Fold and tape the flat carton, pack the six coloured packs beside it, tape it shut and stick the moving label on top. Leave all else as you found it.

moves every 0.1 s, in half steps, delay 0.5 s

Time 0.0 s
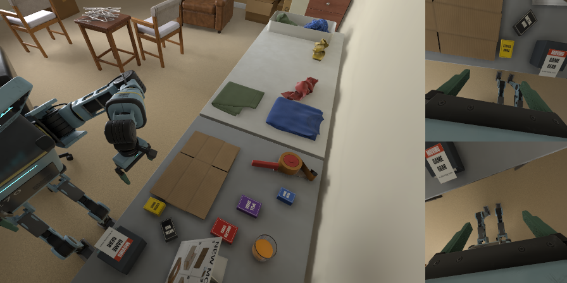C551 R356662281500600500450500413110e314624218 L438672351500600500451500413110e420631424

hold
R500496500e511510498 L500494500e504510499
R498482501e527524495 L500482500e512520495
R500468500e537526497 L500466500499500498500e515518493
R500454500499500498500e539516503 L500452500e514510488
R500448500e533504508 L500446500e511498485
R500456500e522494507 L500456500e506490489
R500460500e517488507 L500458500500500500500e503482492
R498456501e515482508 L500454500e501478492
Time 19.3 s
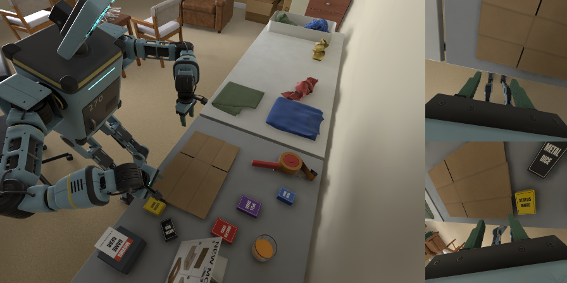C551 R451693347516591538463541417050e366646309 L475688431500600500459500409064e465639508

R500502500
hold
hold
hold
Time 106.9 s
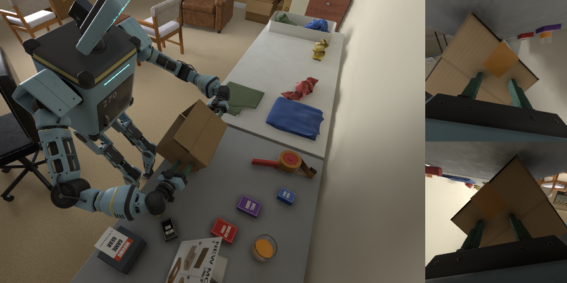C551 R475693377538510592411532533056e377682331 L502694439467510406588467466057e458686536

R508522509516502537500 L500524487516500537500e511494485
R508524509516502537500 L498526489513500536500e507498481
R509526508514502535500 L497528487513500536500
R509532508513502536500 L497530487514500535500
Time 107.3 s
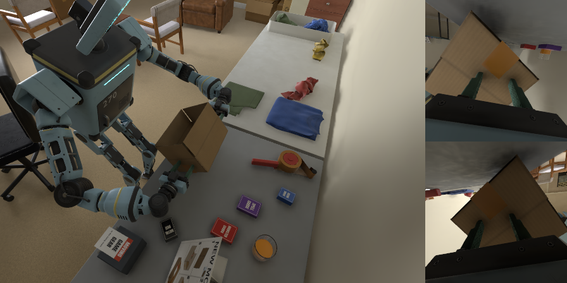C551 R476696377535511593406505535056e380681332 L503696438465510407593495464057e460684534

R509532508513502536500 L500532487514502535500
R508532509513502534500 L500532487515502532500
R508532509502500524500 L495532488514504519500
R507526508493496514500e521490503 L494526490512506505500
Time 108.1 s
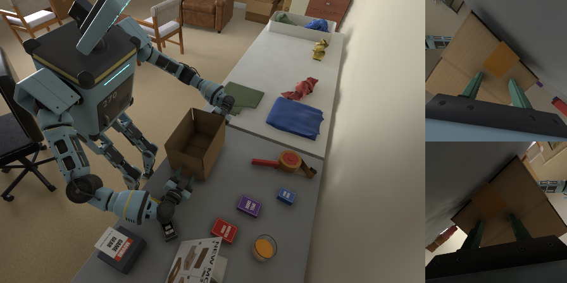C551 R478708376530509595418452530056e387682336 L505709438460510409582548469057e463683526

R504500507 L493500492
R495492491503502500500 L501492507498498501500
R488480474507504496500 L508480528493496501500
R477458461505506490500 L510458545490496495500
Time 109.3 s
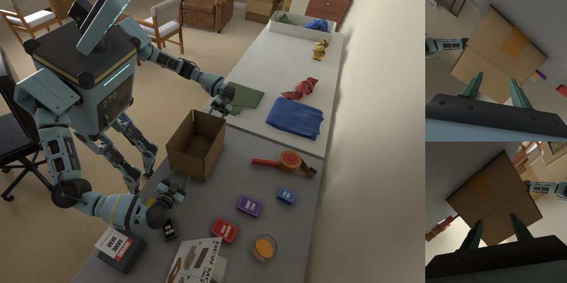C551 R472696367530511595413463532066e381677329 L506696449460511409586538467057e462681536

R525502483451468477500e557448511 L477484538521526466500
R526502481452468478500e553448512 L479486540522526465500
R527500479450468479500 L480484541521526463500
R528502481449468478500 L480484541522526465500
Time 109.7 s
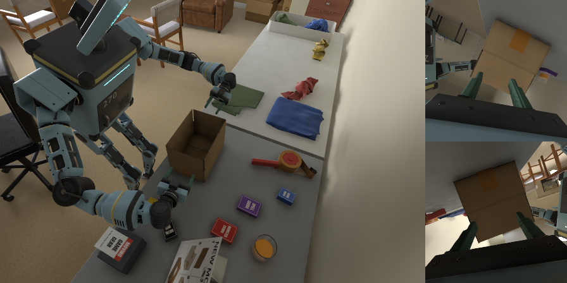C551 R474692364516534593403488521091e388669327 L501689458452531418588520456057e464672546

R530500479451466477503 L482484540522526465500
R529500478451466477500 L482482540521528466500
R531498478452468478500 L483482541521528466500
R533496477452470478500 L484482540522526465500
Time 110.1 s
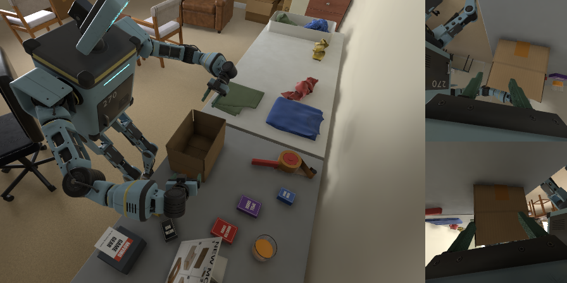C551 R480693360504563577400509498092e400659330 L496686466449556435581506441057e466664550

R533496477451468477500 L484482540522526465500
R533496477451468477500 L484480540520526465500
R533494477451468477500 L487480540520526465500
R536492477451468477500 L487480540522526465500
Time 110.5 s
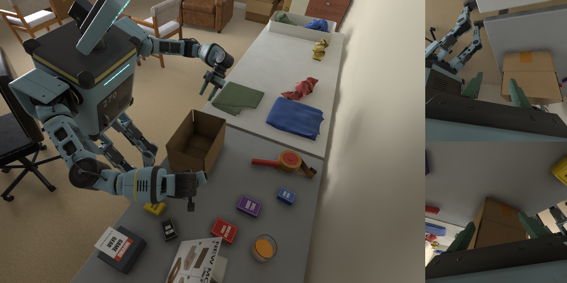C551 R486693355501587550408520467095e408650333 L492682475455578456567497426057e467656554

R536492477451468477500e500480497 L489478539522526465500e496462520
R537490479452468478500 L487478537521526466500e493456522
R533488480456472480500 L489478536521524469500e491460521
R519492489473482487500 L493486522513514481500e495476510
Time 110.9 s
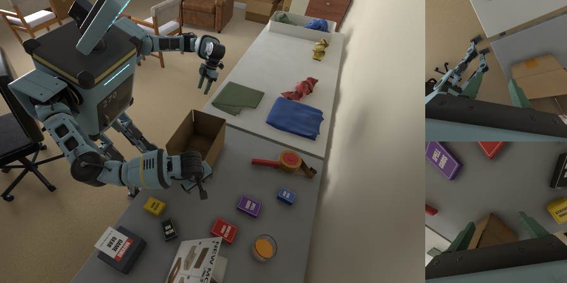C551 R493692350510598517423518439095e411645335 L489678484472593477551494414057e466650558

hold
R502502499
L500500500500500500500
L500500500
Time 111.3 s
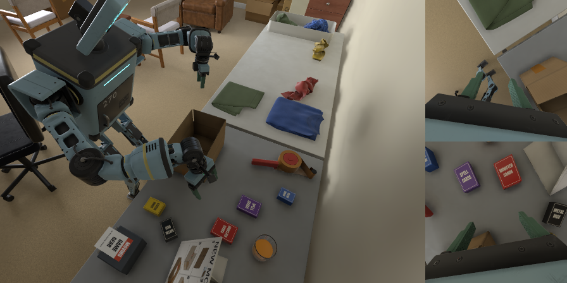C551 R501690345527595486442504418095e412641335 L486673492495600496531498405057e465642563

hold
R500500500
hold
R500502500 L503502500
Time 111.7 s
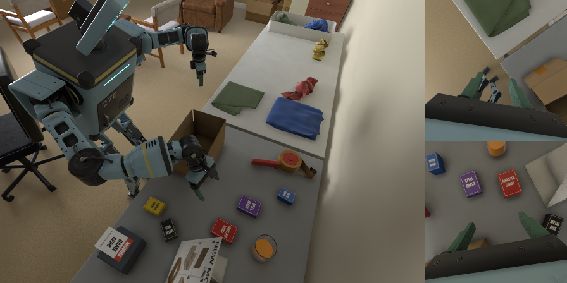C551 R503690344531593480447499415095e411641334 L486672494500600500527500404057e464639564

hold
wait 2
B504498503
B515493510
B530488520
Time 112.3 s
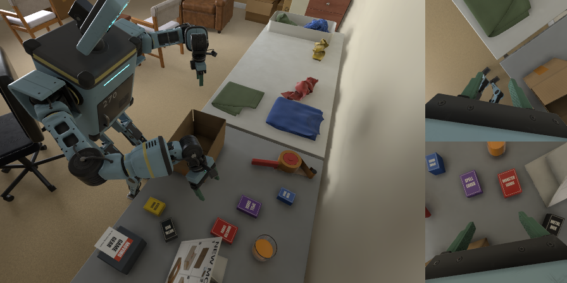C551 R503690344531593480447500415095e411641334 L486672494500600500527500404057e464639564

B542483528
B548480532
B546481530
B538484525
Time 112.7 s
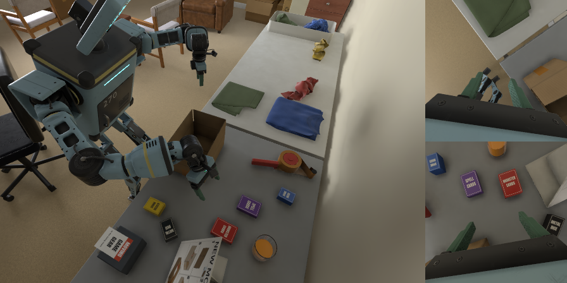C551 R504690345532593480447500415095e412641334 L486672494501600500528500404057e464639564

B525489517
hold
hold
hold
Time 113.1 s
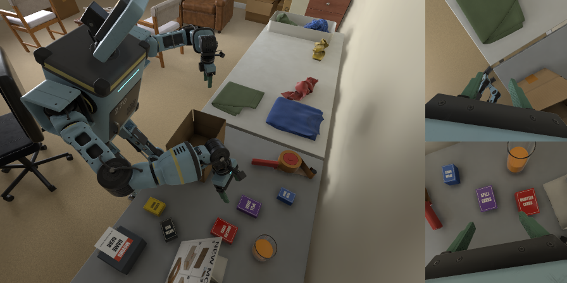C551 R529691343533593483455500411095e434641326 L498672491500600500536500407057e469639559

hold
hold
hold
hold
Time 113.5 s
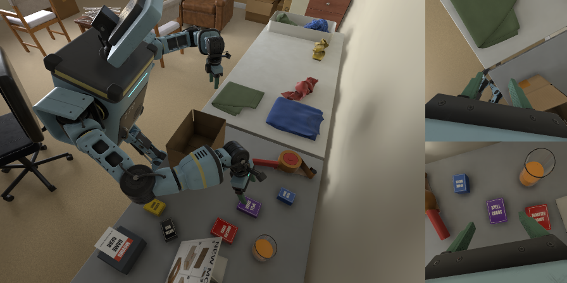C551 R541691343533593484458500409095e451641322 L504673489500600500540500408057e473639556

hold
hold
hold
R507544502
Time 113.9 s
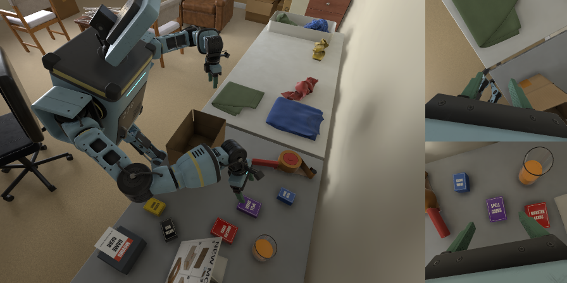C551 R540690344534593484458500409095e450641322 L503672490500600500540500408057e472639557

R511580506
R507564505500498500500
R504520502
hold
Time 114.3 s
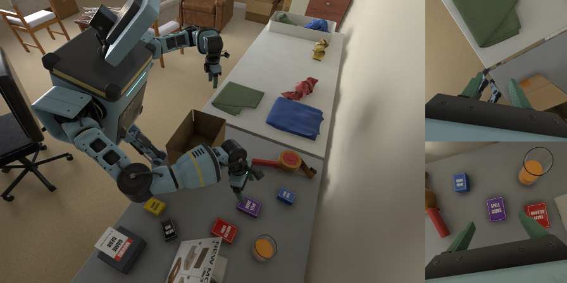C551 R540690344534593484458500409095e450641322 L503672490500600500540500408057e472639556

hold
hold
hold
R510538494500502500500
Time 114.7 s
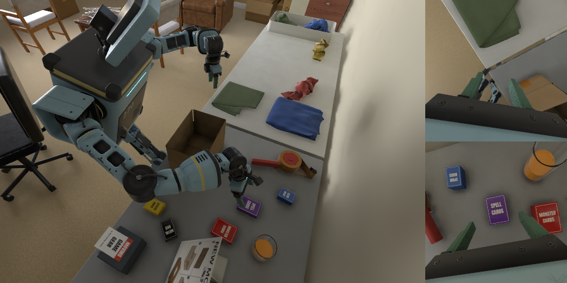C551 R542701344534593485459500409095e451646324 L503672490500600500540500408057e472640556

R521574487500504500500
R529594485
R532586485e522532547
R524570488
R518548490
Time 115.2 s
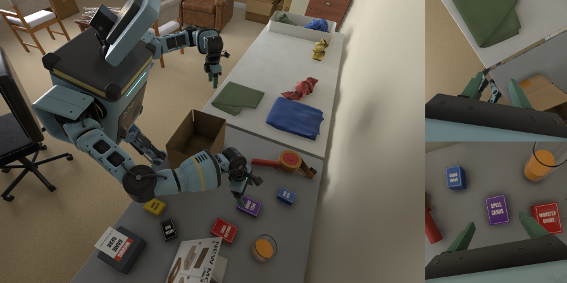C551 R541702345534593485459500409095e451646324 L503672490500600500540500408057e472639556

R509526495
R503510500
hold
R500500500500500500460
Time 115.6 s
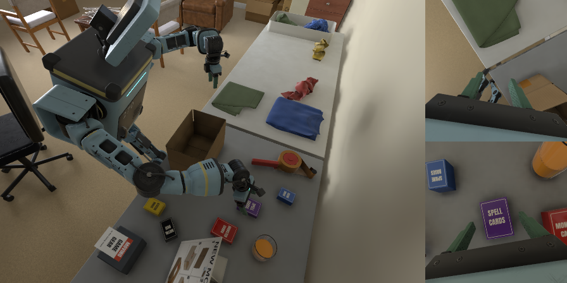C551 R547719342533593484457500410095e455654332 L503672490500600500540500408057e472640556

R500500500500500500460
R500500500500502500460
R500500500500500500460
R500500500500500500490
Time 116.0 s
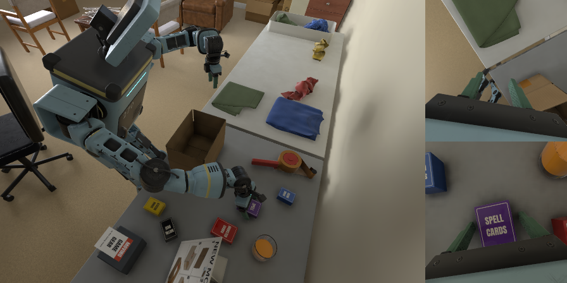C551 R549726340534593484457500410095e457657337 L503672490500600500540500408057e472640556

R500500500500500500490
R500500500500500500490
hold
hold
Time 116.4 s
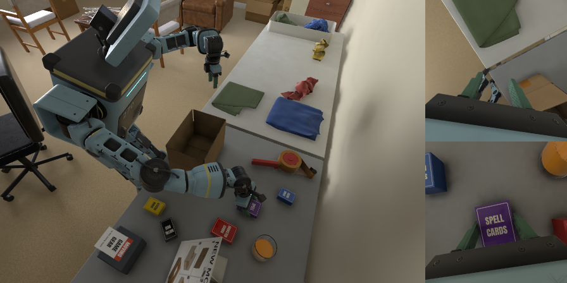C551 R550726341534593484457500410068e457657337 L503672490500600500540500408057e472640556

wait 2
R500456500
R501414502
R498392504
R492398509e494450471
R491398511e495448476
R489400515500498500500e497450481
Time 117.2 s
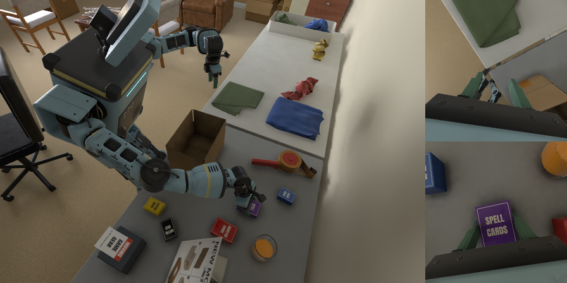C551 R550726340534593484457500410067e457657337 L503672490500600500540500408057e472640556

R489400515
R490400516
R489404518501498502500
R484408522
